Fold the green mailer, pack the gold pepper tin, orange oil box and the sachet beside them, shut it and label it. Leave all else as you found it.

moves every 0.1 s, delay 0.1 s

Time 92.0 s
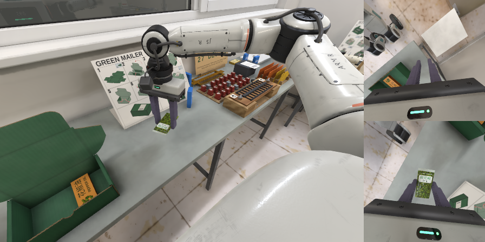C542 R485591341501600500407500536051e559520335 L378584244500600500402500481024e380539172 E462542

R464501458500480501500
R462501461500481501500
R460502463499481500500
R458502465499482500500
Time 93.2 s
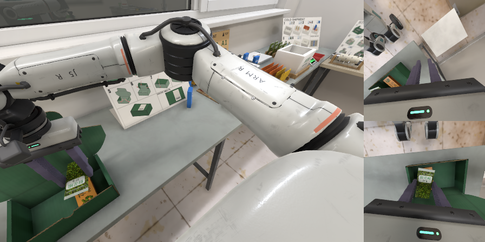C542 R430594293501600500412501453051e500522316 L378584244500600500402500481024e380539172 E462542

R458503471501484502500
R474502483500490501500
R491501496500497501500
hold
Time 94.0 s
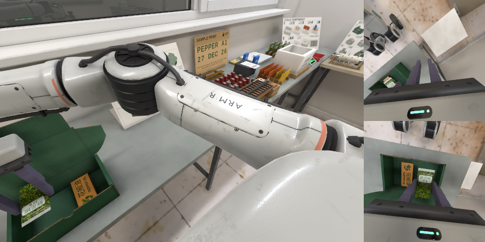C542 R413596282500600500425500434051e486526299 L378584244500600500402500481024e380539172 E462542

hold
R501500500
hold
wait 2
R501516502
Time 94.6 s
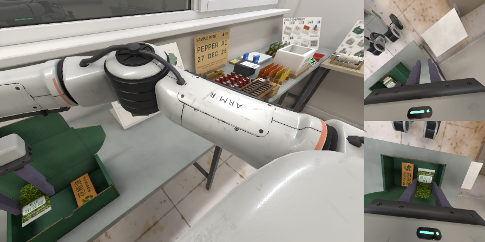C542 R413596282500600500425500434051e486526300 L378584244500600500402500481024e380539172 E462542

R503533503
R502540502
R501537500
R500530499
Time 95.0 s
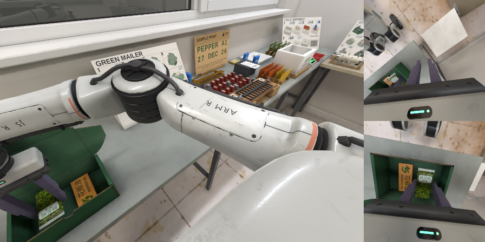C542 R414609283500600500425500434051e486532301 L378584244500600500402500481024e380539172 E462542

R500521500
R500511500
hold
R500500500
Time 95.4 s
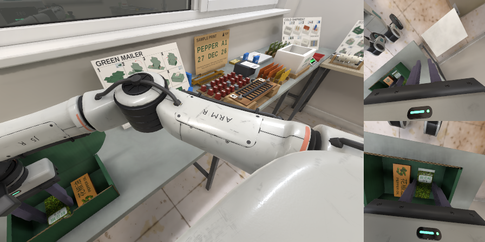C542 R414617283500600500425500434051e486537301 L378584244500600500402500481024e380539172 E462542

hold
R500499500500500500513
R500500500
hold
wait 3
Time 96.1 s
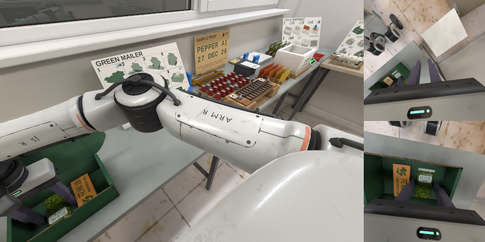C542 R414617283500600500425500434064e486537301 L378584244500600500402500481024e380539172 E462542

R500497500 L502498500
R500485500 L514490502500496500500
R500471500 L529483504500492500500
R500459500 L540486506500490501500
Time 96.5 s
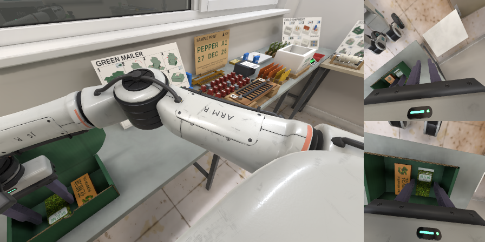C542 R414613283500600500425500434064e486536301 L383581245500600500403500477024e380539173 E462542

R502452500 L546493506500488500500
R510453502 L548497506499487499500
R520458505 L548497507499487499500e500479517
R533471509500501500500e527476527 L548497507500487499500e501473516
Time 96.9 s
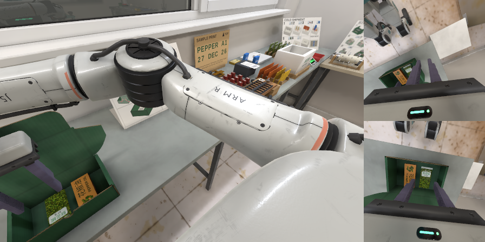C542 R417593283500600500425500434064e489525303 L403578247499600500408499460024e379538180 E462542

R544484511 L549497506500487499500e501482523
R549491513500501499500 L549498507500487499500
R550493513 L545498507500488499500
R550493512499501499500 L528499504500492499500
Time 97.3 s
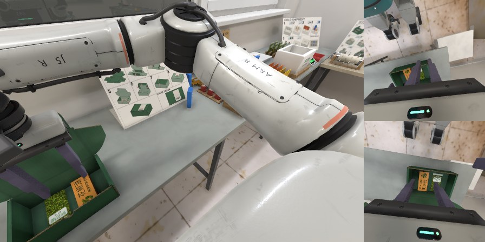C542 R436585288499600501424500435064e503517317 L424577250499600500418499442024e380529190 E462542

R550493512499502499500
R550494512
R550494512 L500500500
R550493512500501498500e546495514
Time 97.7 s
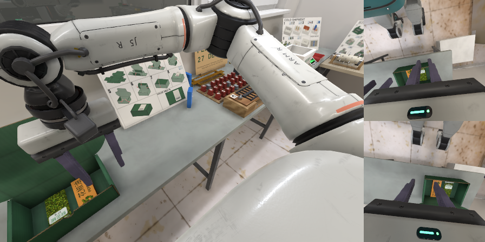C542 R459582294499600500423499437064e523514328 L429577251500600500421500438024e380527196 E462542

R550493512e548496511
R550494512499501499500e550500508
R549493513499501499500
R550493512500501499500
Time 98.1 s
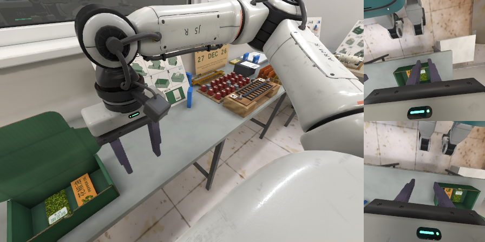C542 R481579299499600500422499438064e545513333 L429577251500600500421500439024e380527196 E462542

R546494511500501499500
R528497507
R509499503
hold
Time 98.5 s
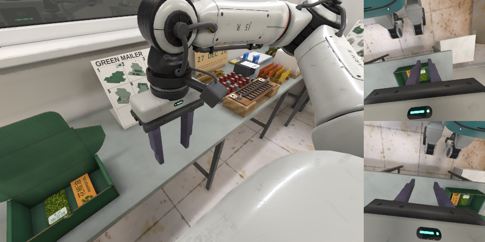C542 R496576303499600500421499439064e565516333 L429576251500600500421500439024e380527196 E462542

hold
hold
B500500497
B499500490
B498500483
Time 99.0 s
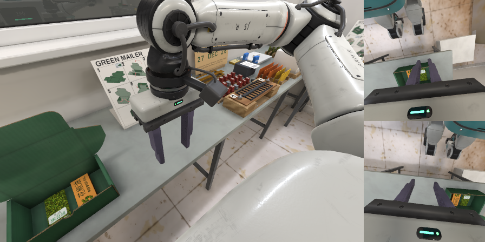C542 R496576303500600500421500438064e565516333 L429576251500600500421500439024e380527196 E462542

B497500476
R501500500500501500500 B497500470
B496500463
L500500501 B495500457
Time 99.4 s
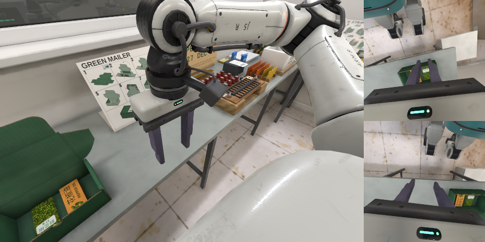C542 R496576303500600500421500439064e565516334 L429576251500600500421500439024e380527196 E462542

B495500451
B495501446
B494501441
B493500436
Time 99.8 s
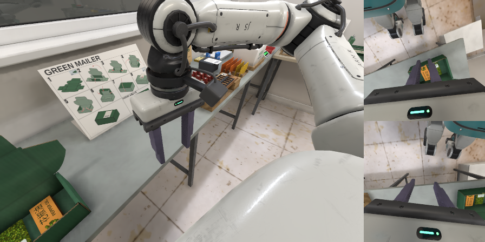C542 R496576303500600500421500439064e565516333 L429576251500600500421500439024e380527196 E462542

R501500500 B493500431
L501500501500501500500 B493500428
L500500500 B492501425
B491501423
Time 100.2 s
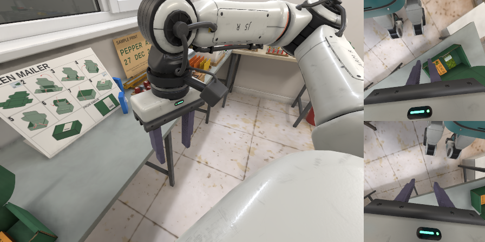C542 R496576303500600500421500439064e569516331 L429577251500600500421500439024e380527200 E462542

B491501421
B492500419
B492500418
B492501418
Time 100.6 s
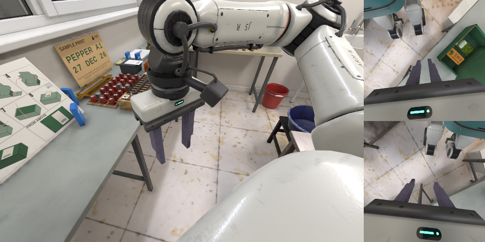C542 R496576303500600500421500439064e565516333 L429576251500600500421500439024e380527196 E462542

B491501418
L500500500 B491501419
B492501421
B493500424
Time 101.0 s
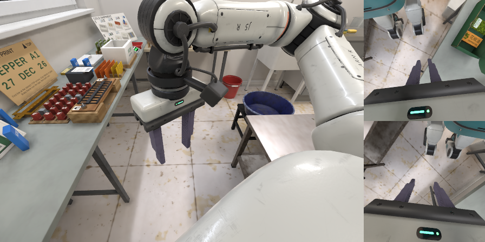C542 R496576303500600500421500439064e565516333 L429576251500600500421500439024e380527196 E462542

B493500426
B492500429
B492501433
B493501437
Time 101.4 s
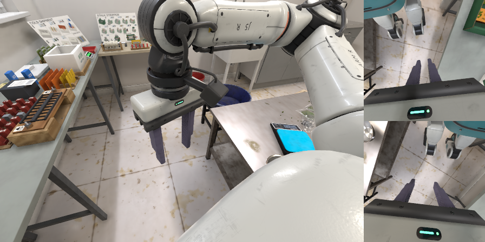C542 R496576303500600500421500439064e565516333 L429576251500600500421500439024e380527196 E462542

B494500442
B495500447
B496500453
B496500459
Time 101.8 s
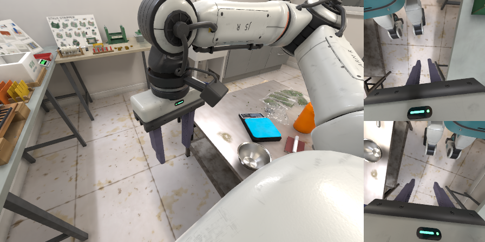C542 R496576303500600500421500439064e565516333 L429576251500600500421500439024e380527196 E462542

L499500499 B496500465
B497500471
R499500499 B498500478
B498500485
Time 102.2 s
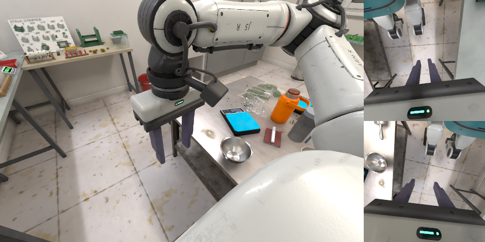C542 R496576303500600500421500439064e565516333 L429576251500600500421500439024e380527196 E462542

R499500500 L500500500500499500500 B499500492
hold
B504500500
B508500500
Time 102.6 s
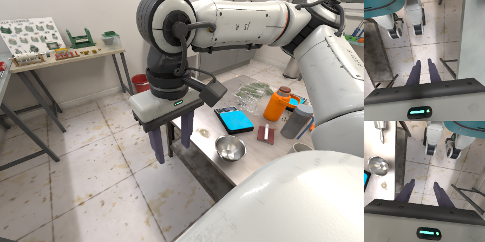C542 R496576303500600500421500439064e564516333 L429576251500600500421500439024e380527196 E462542

B512500500
B517500500
B521500500
B525500500
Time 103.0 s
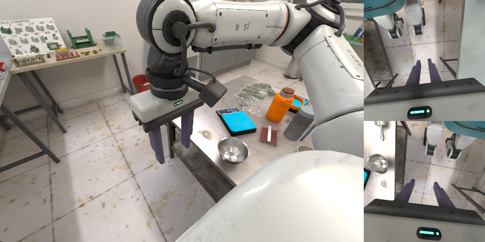C542 R496576303500600500421500439064e564516334 L429576251500600500421500439024e380527196 E462542

B529500501
B533500501
B537500500
B540500500
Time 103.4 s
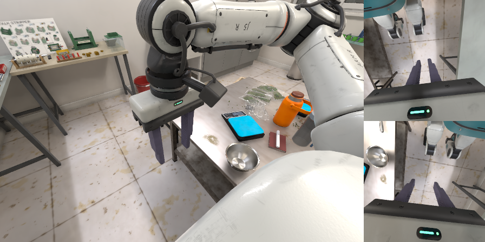C542 R496576303500600500421500439064e564516334 L429576251500600500421500439024e380527196 E462542

B544500501
B547500501
B551500501
B554500501
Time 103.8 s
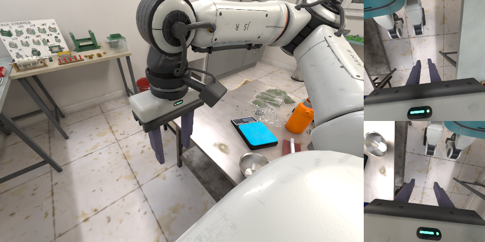C542 R496576303500600500421500439064e564516334 L429576251500600500421500439024e380527196 E462542

B557500501
B559501501
B561501501
B564500501
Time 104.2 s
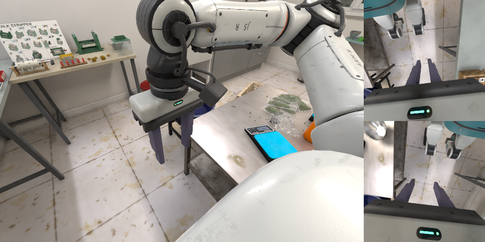C542 R496576303500600500421500439064e564516333 L429576251500600500421500439024e380527196 E462542

B566499501
B568500501
B570500501
B571500501
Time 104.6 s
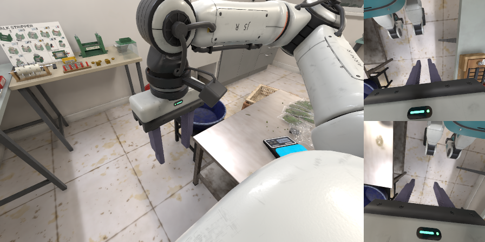C542 R496576303500600500421500439064e564516333 L429576251500600500421500439024e380527196 E462542

B572500501
B572500501
B573500501
B574500501
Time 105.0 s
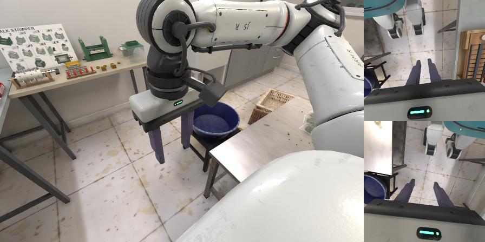C542 R496576303500600500421500439064e562516337 L429576251500600500421500439024e378527199 E462542

B574500501
B573500501
B573500501
B572500501
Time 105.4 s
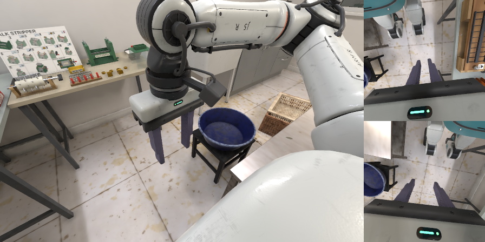C542 R496576303500600500421500439064e564516333 L429576251500600500421500439024e381527196 E462542

B571500501
B570500501
B569500501
B567500501
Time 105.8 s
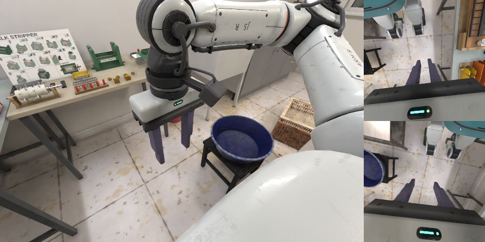C542 R496576303500600500421500439064e564516334 L429576251500600500421500439024e380527196 E462542

B565501501
B563501501
B561500501
B558500501
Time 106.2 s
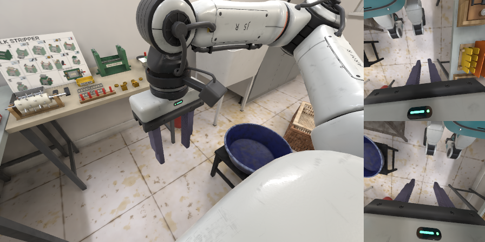C542 R496576303500600500421500439064e564516333 L429576251500600500421500439024e381527196 E462542

B555500501
L500500499 B552500501
B549500501
B546500501
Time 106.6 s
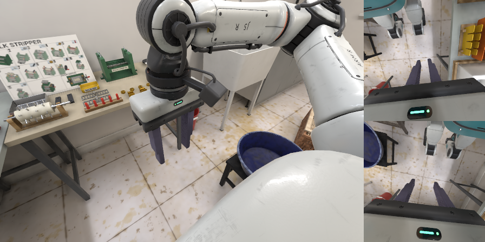C542 R496576303500600500421500439064e563516336 L429576251500600500421500439024e379527198 E462542

B543500500
B539500500
B535500501
B531500501
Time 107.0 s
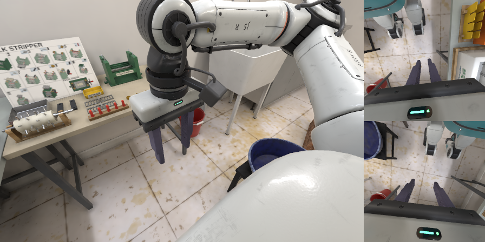C542 R496576303500600500421500439064e564516333 L429576251500600500421500439024e381527196 E462542

B527500500
B523500500
B519500500
B514500500
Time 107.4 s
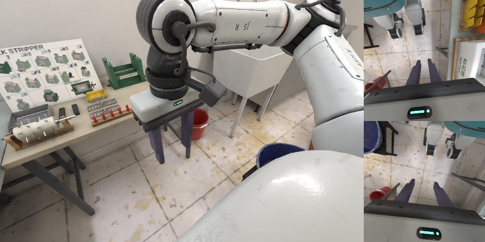C542 R496576303500600500421500439064e564516333 L429576251500600500421500439024e381527196 E462542

B510500500
B506500501
B503500503
B506500512
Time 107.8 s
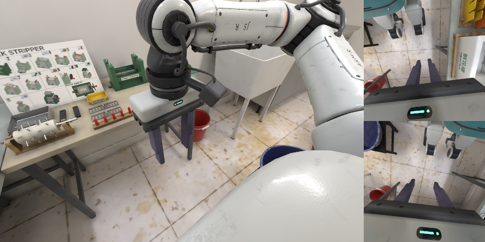C542 R496576303500600500421500439064e564516333 L429576251500600500421500439024e380527196 E462542

B514500527
B523501544
R498501501 L498501500 B529501556
R498500500500499499500 B532502562
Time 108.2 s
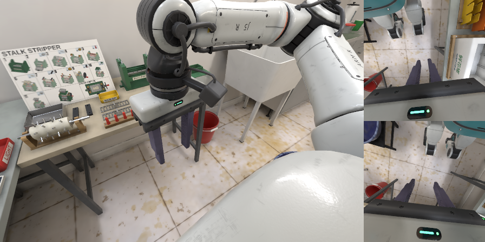C542 R496576303500600500421500439064e564516333 L429576251500600500421500439024e380527196 E462542

B532502563
R500500499500500500500 B530502559
B525501550
B518501536
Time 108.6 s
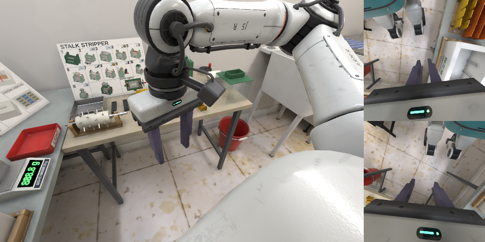C542 R496576303500600500421500439064e561516335 L429576250500600500421500439024e380527194 E462542

R501500500 B510500520
L501499500
hold
hold
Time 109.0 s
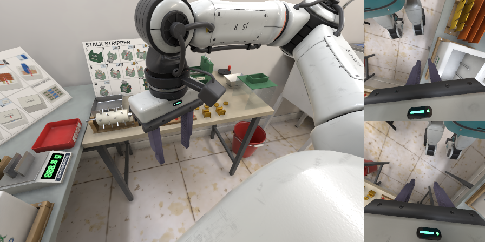C542 R496576303500600500421500439064e564516333 L429576251500600500421500439024e381527195 E462542

R500500500
hold
hold
E501499
E512498
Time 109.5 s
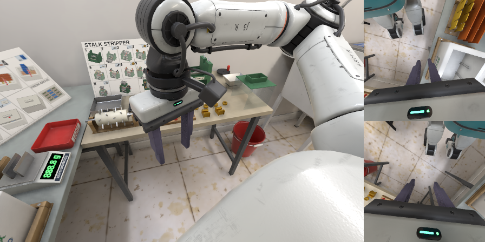C542 R496576303500600500421500439064e564516334 L429576251500600500421500439024e380527196 E462542

E533497
E560495
E589493
E615491
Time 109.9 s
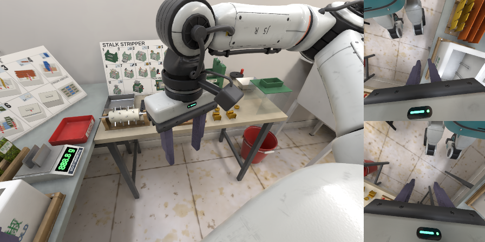C542 R505577303500600500414500449064e576516325 L432577259500600500414500448024e378527210 E469541

E637489
E653488
E663487
E666487
